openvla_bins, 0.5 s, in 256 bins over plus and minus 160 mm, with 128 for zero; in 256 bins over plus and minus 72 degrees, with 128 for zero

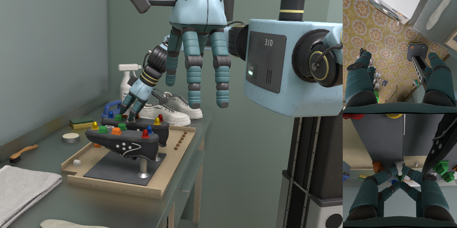R -147 0 1162, -52 78 36, -25 26 -93, 4, tips 18 -10 129, 19 10 130, -19 5 128, -19 -4 128. L 32 -39 494, -3 96 29, -23 -29 93, 112, tips 19 66 131, 19 -66 131, -19 -66 131, -19 66 131. Base. Camera 1413, 3 -96 -28

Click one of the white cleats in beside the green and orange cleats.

128 118 125 128 128 128 0 128 113 138 128 149 146 128 149 145 128 107 145 127 128 128 128 128 128 255 128 128 128 128 128 128 128 128 128 128 128 128 128 128 128
